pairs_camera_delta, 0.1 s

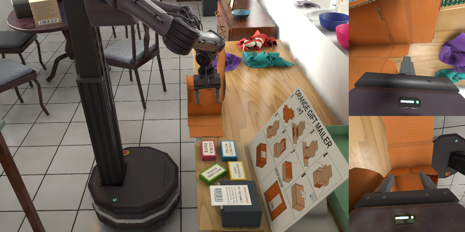R 144 -67 1383, 9 82 57, -100 6 6, 72. L 180 -269 1621, 46 84 31, 26 -46 85, 0. Base. Camera 1560, -4 -82 -57

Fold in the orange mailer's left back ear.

R: position x=-3 y=+7 z=+5 rotation rx=+0.1 ry=-0.4 rz=+0.4 grip=+1 | L: position x=+5 y=+0 z=+7 rotation rx=-4.8 ry=-7.1 rz=-3.1 | base forward=+0 left=+0 turn_left=+0.0
